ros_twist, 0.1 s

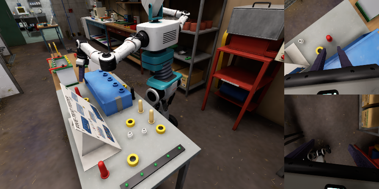R 400 -440 275, 0 0 -100, -50 -87 0, 128. L 310 578 160, 19 21 -96, 76 -65 1, 42. Base. Camera -678 923 643, 58 -58 -57, -72 -69 -4

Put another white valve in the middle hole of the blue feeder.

right_twist: {linear: {x: 0.000, y: 0.000, z: 0.000}, angular: {x: 0.00, y: 0.00, z: 0.00}}
right_gripper: {position: 0.128}
left_twist: {linear: {x: -0.112, y: 0.224, z: -0.007}, angular: {x: 0.26, y: -0.09, z: 1.71}}
left_gripper: {position: 0.042}
cmd_vel: {linear: {x: 0.000, y: 0.000}, angular: {z: 0.00}}
